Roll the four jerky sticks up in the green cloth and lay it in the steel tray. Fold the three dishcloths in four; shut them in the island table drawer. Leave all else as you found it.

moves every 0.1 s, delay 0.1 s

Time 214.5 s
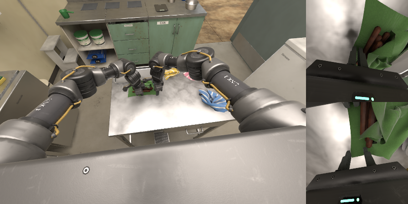C561 R506672368499600500472500596038e546573333 L479672364517598510484492598016e428581316 E493560

L499502504500500500505
L499502506
L499501506500500501504
L499501506
L499501505500500500505
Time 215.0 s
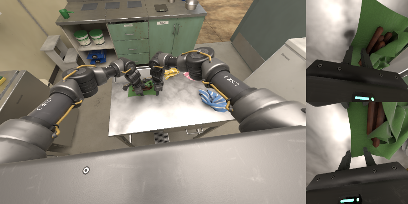C561 R506672368499600500473500596038e547573333 L478671366516598510485492599025e430581317 E493560

L499501504
L500501503
hold
hold
hold
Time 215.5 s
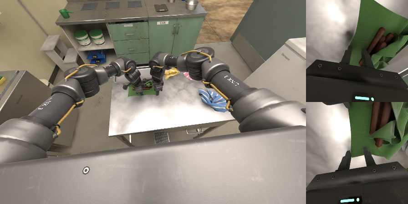C561 R506672368499600500473500596038e547573333 L478671367517598510485493599030e431580317 E493560

L499495499500500501500
L498488498500500502500
L496486498499500503500
L494490497498500503503
L488494497498501504500
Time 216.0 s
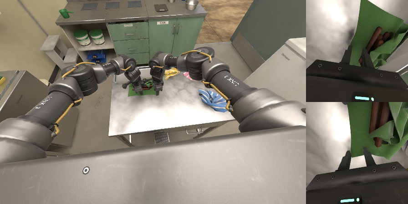C561 R506672368499600500473500596038e547573333 L477667366514599509485493599030e430578318 E493560

L479497498497501505506
L470499498496502506500
L465500497495502506500e492491502
L467500497496502506500
L472500498496501506500
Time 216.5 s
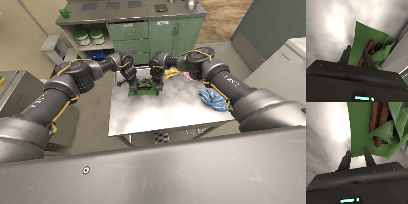C561 R506672368499600500473500596038e547573333 L464666364505600503488498599036e426574319 E493560

L480504499497501504500
L486508500499501502503
L491511500
L494512501
L497511501
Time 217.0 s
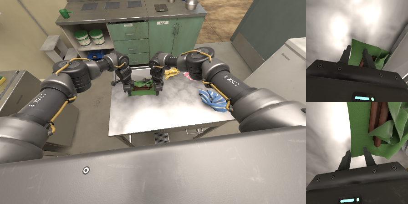C561 R506672368499600500473500596038e547573333 L456669364500600500490500599039e425575318 E493560

L500508501
L500506501
L500505500
hold
L500501500500500500497
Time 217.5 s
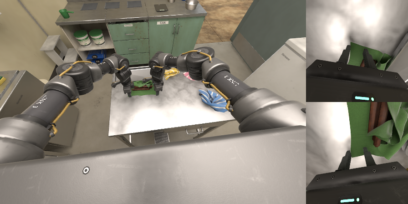C561 R506672368499600500473500596038e547573333 L455672364500600501490499599039e426577318 E493560

hold
hold
hold
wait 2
L500502501
L500502501500500500503
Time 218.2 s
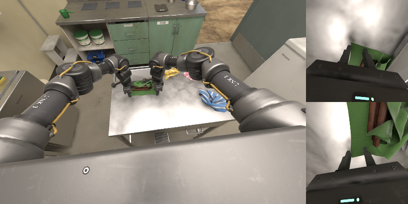C561 R506672368499600500473500596038e547573333 L455672364500600501489499599036e426577318 E493560

L500503500
hold
R500503500500500500495 L500503500500500500495
hold
R501504500
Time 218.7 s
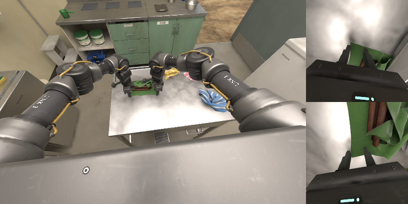C561 R506672368499600500473500596038e547573333 L455672364500600501490499599033e426577318 E493560

hold
L500504501
R500503500
hold
R500504500 L500503500
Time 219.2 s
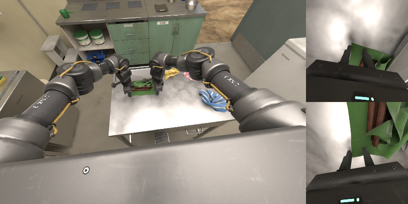C561 R506672368499600500473500596033e546573333 L455672364500600501490499599033e427577318 E493560

R500504500499500500495 L500503500500500500494
hold
hold
R501503500500500500497 L500503501
hold
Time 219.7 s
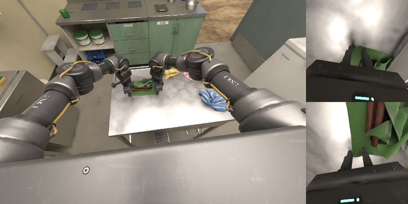C561 R506672368499600500472500596025e546573333 L455672364500600501490499599027e427577318 E493560

hold
R501504500499500500497 L500504501500500500495
hold
R501504500500500500497 L500503500500500500497
hold
